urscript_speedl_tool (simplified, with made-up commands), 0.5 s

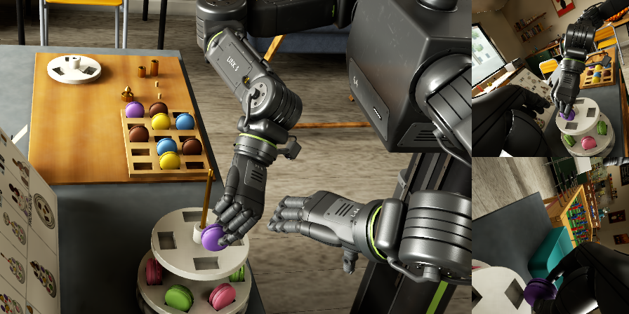R 69 617 692, -47 88 -10, 21 0 -98, 11, tips 13 22 104, 13 54 105, 5 38 54, -8 35 49, -18 35 44. L 174 506 573, -4 93 36, 78 25 -57, 81, tips 13 10 103, 18 -89 104, 3 -90 105, -11 -90 102, -24 -88 86. Base. Camera 804, 8 57 82, 99 -14 0

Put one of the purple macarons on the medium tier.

right: speedl(in_tool([0.006, 0.002, 0.016, 0.00, -0.01, 0.00]), a=5)
right: rq_move(255)
right: set_thumb([0.000, 0.000, 0.000])
right: set_index([0.000, 0.000, 0.000])
right: set_middle([0.000, 0.000, 0.000])
right: set_ring([0.000, 0.000, 0.000])
right: set_little([0.000, 0.000, 0.000])
left: speedl(in_tool([0.000, -0.001, 0.000, 0.00, 0.00, 0.00]), a=5)
left: rq_move(0)
left: set_thumb([0.000, 0.000, 0.000])
left: set_index([0.000, 0.000, 0.000])
left: set_middle([0.000, 0.000, 0.000])
left: set_ring([0.000, 0.000, 0.000])
left: set_little([0.000, 0.000, 0.000])
set_base([0.000, 0.000, 0.000])
